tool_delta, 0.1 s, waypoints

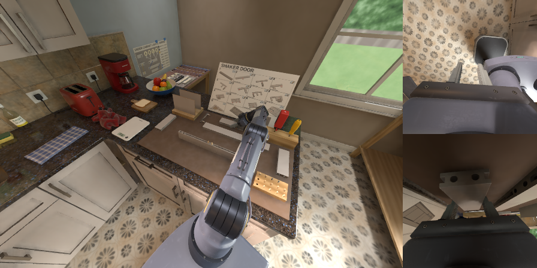R 237 653 766, -62 70 34, -49 0 -87, 57. L -394 466 -159, 0 100 0, 69 0 72, 36. Base. Head -46 45. Camera 1593, 0 70 71, 100 0 0

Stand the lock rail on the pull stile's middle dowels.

R493500493500500500490 L501499500500500500500 B500500501
